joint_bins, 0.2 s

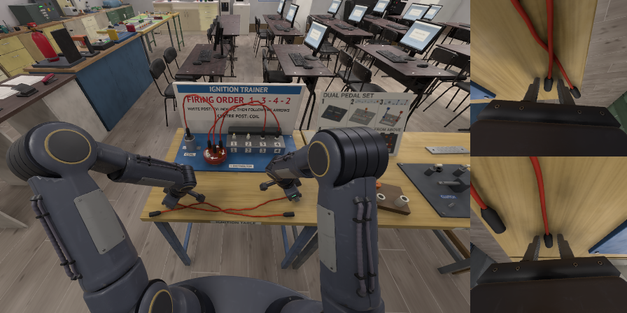R joints -31 49 -25 101 -44 46 122, 495 -209 818, 13 -47 -87, 96 26 0, 35. L joints 11 34 15 118 -77 57 138, 421 301 817, 12 45 -88, -97 25 0, 35. Torso joints 453. Base. Head 5 45. Camera 54 8 1469, 70 6 -71, 8 -100 0

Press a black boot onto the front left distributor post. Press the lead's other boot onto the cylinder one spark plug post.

128 128 128 128 128 128 128 0 128 128 128 128 128 128 128 0 128 128 128 128 128 128
